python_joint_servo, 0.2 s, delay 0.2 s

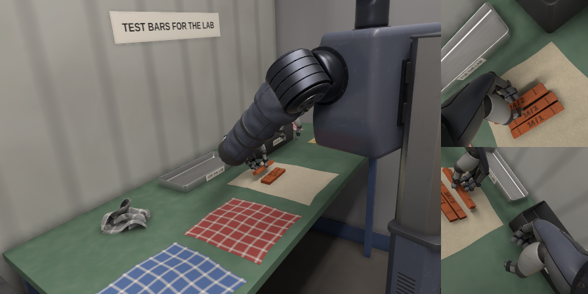R joints 34 47 -32 91 69 -65 -23, 572 -279 102, 0 0 -100, 73 68 0, 36, tips 15 21 124, 21 72 126, 4 72 126, -12 73 122, -28 75 109. L joints 49 1 -61 75 31 -95 74, 518 -60 49, -39 -15 -91, -88 -25 41, 15, tips 15 -32 125, 21 -62 126, 4 -61 125, -13 -61 121, -28 -58 109. Torso joints 760. Base. Camera -385 728 530, 79 -52 -31, -57 -82 -9
right.servo_j([0.597, 0.821, -0.553, 1.582, 1.206, -1.139, -0.397])
right.gripper.move(0.036)
right.move_thumb(0.015, 0.021, 0.124)
right.move_index(0.021, 0.072, 0.126)
right.move_middle(0.004, 0.072, 0.126)
right.move_ring(-0.012, 0.073, 0.122)
right.move_little(-0.028, 0.075, 0.109)
left.servo_j([0.855, 0.020, -1.068, 1.311, 0.539, -1.650, 1.292])
left.gripper.move(0.015)
left.move_thumb(0.015, -0.032, 0.125)
left.move_index(0.021, -0.062, 0.126)
left.move_middle(0.004, -0.061, 0.125)
left.move_ring(-0.013, -0.061, 0.121)
left.move_little(-0.028, -0.058, 0.109)
torso.move(0.760)
base.move(0.000, 0.000, 0.000)

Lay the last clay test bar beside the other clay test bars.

left.servo_j([0.855, -0.001, -1.069, 1.278, 0.538, -1.630, 1.283])
left.gripper.move(0.001)
left.move_thumb(0.014, -0.051, 0.119)
left.move_index(0.021, -0.054, 0.123)
left.move_middle(0.005, -0.053, 0.122)
left.move_ring(-0.013, -0.059, 0.121)
